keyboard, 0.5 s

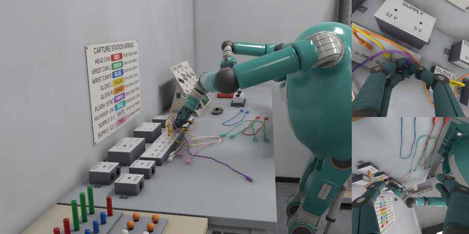R 264 274 1896, -8 67 -74, 91 -25 -32, 108, tips 0 -63 146, 12 62 147, -12 63 147. L -11 418 1586, -58 81 6, -12 -16 98, 0, tips 0 6 143, 12 -14 147, -12 0 143. Base. Camera 1275, -1 24 97, 100 3 0

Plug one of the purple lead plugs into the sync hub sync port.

R> x32 thumb 0 10 0 index 0 -19 0 middle 0 -19 0 L> d13 r16 s1 z19 thumb 0 9 3 index 0 -8 1 middle 0 -8 2
